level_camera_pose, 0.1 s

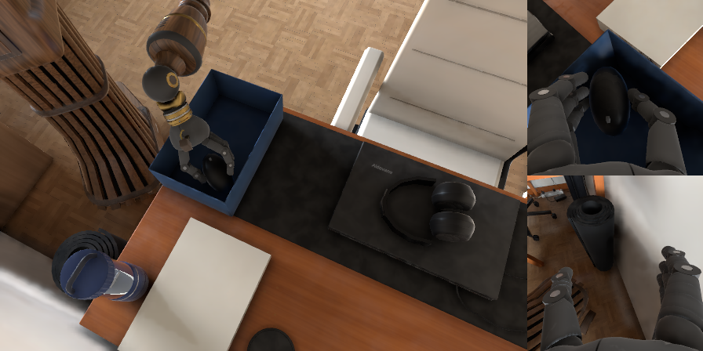R -860 894 300, 54 63 -56, -67 -9 -74, 126, tips 0 -75 145, 23 74 147, 0 74 147, -23 74 147. L -164 794 323, 35 74 -57, -93 22 -29, 57, tips 0 28 149, 23 -47 147, 0 -47 147, -23 -44 150. Camera 891, -4 93 36, 100 5 0
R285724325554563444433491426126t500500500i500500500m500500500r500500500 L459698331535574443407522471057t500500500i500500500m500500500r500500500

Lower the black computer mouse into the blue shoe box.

R285724325554563443433491426126 L459707331535574443407523471042t500491498r500515499
